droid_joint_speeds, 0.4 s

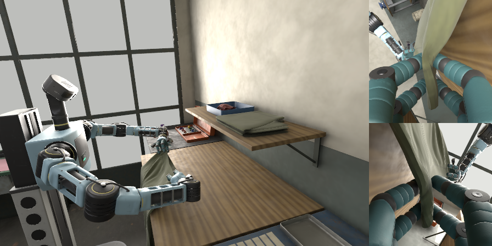R joints 70 53 -84 69 -21 77 57, 513 -171 105, -12 95 -28, -40 21 89, 0, tips 19 -8 132, 19 8 133, -19 1 130, -19 -13 131. L joints 65 46 -71 62 -32 86 60, 514 166 104, -21 -93 -30, 43 19 -88, 0, tips 19 5 132, 19 -8 132, -19 -8 133, -19 8 133. Torso joints 555. Base. Camera 374 -990 589, 24 94 -25, 96 -27 -8

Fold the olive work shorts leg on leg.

[0.00, 0.01, 0.00, 0.01, 0.00, 0.00, 0.00, 1.00, 0.000, 0.000, 0.000, 0.000, 0.000, 0.000, 0.000, 0.000, 0.000, 0.000, 0.000, 0.000, 0.00, 0.01, 0.00, 0.02, 0.00, -0.01, 0.00, 1.00, 0.000, 0.000, 0.000, 0.000, 0.000, 0.000, 0.000, 0.000, 0.000, 0.000, 0.000, 0.000, 0.000, 0.193, 0.000, 0.005]
